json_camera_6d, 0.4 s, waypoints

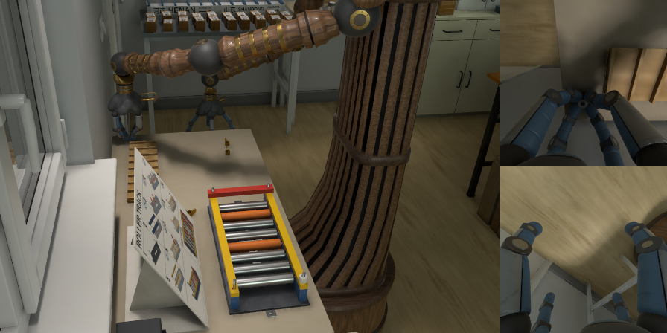R -189 -158 2577, -3 86 51, 15 51 -85, 195, tips 0 -110 179, 109 0 179, 0 109 179, -109 0 179. L -453 -117 2018, -3 86 51, 83 31 -47, 14, tips 0 15 180, 18 0 179, 0 -19 180, -17 0 179. Base. Camera 1753, 3 -86 -51
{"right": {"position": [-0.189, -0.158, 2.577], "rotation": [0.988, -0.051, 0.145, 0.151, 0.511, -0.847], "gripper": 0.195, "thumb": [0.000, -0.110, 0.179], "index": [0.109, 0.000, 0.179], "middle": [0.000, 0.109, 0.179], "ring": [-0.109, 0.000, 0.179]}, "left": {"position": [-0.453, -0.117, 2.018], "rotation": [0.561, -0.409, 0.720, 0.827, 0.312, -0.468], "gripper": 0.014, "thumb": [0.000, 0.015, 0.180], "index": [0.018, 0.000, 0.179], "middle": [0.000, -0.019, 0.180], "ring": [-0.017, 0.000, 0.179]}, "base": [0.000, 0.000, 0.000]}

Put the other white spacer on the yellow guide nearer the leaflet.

{"right": {"position": [-0.189, -0.159, 2.576], "rotation": [0.988, -0.050, 0.146, 0.151, 0.512, -0.846], "gripper": 0.195, "thumb": [0.000, -0.110, 0.179], "index": [0.109, 0.000, 0.179], "middle": [0.000, 0.109, 0.179], "ring": [-0.109, 0.000, 0.179]}, "left": {"position": [-0.424, -0.126, 1.954], "rotation": [0.562, -0.409, 0.719, 0.826, 0.312, -0.469], "gripper": 0.001, "thumb": [0.000, 0.009, 0.176], "index": [0.009, 0.000, 0.175], "middle": [0.000, -0.009, 0.175], "ring": [-0.011, 0.001, 0.176]}, "base": [0.000, 0.000, 0.000]}
